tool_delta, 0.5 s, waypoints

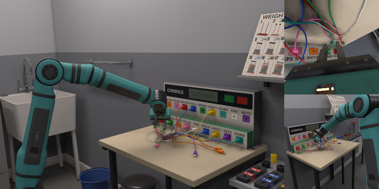R 91 472 1645, 9 77 63, -99 0 15, 27. Camera 531, -1 18 98, 100 4 0

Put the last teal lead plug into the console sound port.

R501497525494500493490
